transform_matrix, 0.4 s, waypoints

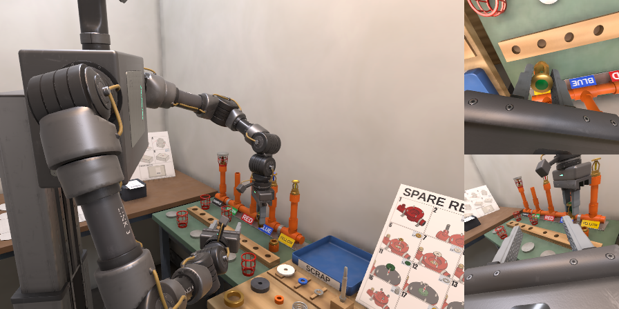R 370 111 185, 31 95 0, 95 -31 0, 66. L 512 260 130, 1 0 -100, -8 100 0, 28. Base. Camera 268 -837 668, 12 96 -25, 99 -12 1
right matrix: 0.003 0.952 0.307 0.370 0.001 -0.307 0.952 0.111 1.000 -0.002 -0.001 0.185; gripper: 0.066
left matrix: -0.997 -0.076 0.005 0.512 -0.076 0.997 0.002 0.260 -0.005 0.002 -1.000 0.130; gripper: 0.028
base: 0.000 0.000 0.000

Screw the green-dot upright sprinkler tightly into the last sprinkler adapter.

right matrix: -0.001 0.951 0.309 0.370 0.000 -0.309 0.951 0.112 1.000 0.001 0.001 0.185
left matrix: -0.926 -0.378 0.002 0.536 -0.378 0.926 0.004 0.265 -0.003 0.003 -1.000 0.125; gripper: 0.000
